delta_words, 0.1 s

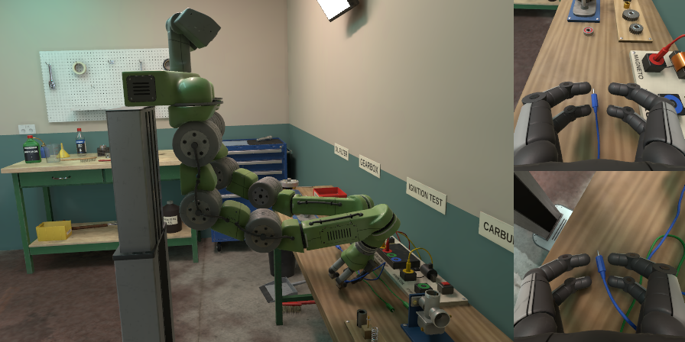R 239 567 1138, -29 85 43, 83 0 55, 22, tips 18 -19 131, 18 19 131, -18 19 131, -18 -19 131. L 286 534 1421, -6 64 77, 100 0 8, 21, tips 18 19 131, 18 -19 131, -18 -19 131, -18 19 131. Base. Camera 585, -1 20 98, 100 3 0

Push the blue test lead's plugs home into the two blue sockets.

R up 4 open 1t500500500i500500500m500500500r500499500 L right 0 open 1t500501501i500500500m500500500r500500500 B500500500
